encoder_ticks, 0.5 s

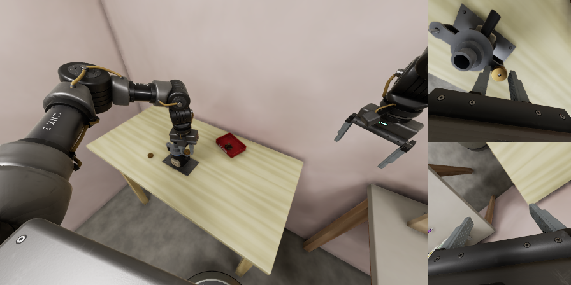R joints 130 26 -134 95 -63 33 -167, 558 -282 331, 0 0 -100, 64 77 0, 110. L joints 96 34 -113 88 -70 5 -27, 565 294 123, 0 0 -100, 15 -99 0, 35. Torso joints 798. Base. Camera 128 25 677, 68 21 -71, 30 -95 0
3533,2347,520,3128,1328,2429,143,110,3136,2430,762,3050,1250,2109,1740,35,798,0,0,2048

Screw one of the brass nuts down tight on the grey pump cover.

3533,2347,520,3127,1327,2430,142,110,3123,2432,788,3041,1230,2104,2548,35,797,0,0,2048
